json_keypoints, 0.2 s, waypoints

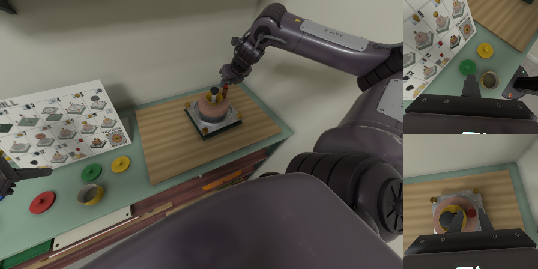R 554 -386 1070, 50 -5 -87, -12 -99 0, 35. L 481 341 1017, 25 -43 -87, -87 -50 0, 0. Base. Head -27 54. Camera 119 -33 1438, 51 -27 -82, -46 -89 0
{"right": {"points": [494.4, -379.2, 1174.1, 557.2, -358.3, 1070.2, 550.8, -413.2, 1070.0]}, "left": {"points": [450.9, 392.3, 1121.0, 472.7, 335.7, 1017.0, 490.0, 345.7, 1017.1]}, "base": [0.0, 0.0, 0.000], "head": [-0.476, 0.951]}

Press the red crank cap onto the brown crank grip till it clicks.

{"right": {"points": [494.9, -379.4, 1174.1, 557.6, -358.7, 1070.2, 551.2, -413.7, 1070.1]}, "left": {"points": [451.3, 392.2, 1120.7, 473.1, 335.5, 1016.7, 490.4, 345.5, 1016.8]}, "base": [0.1, 0.0, 0.001]}
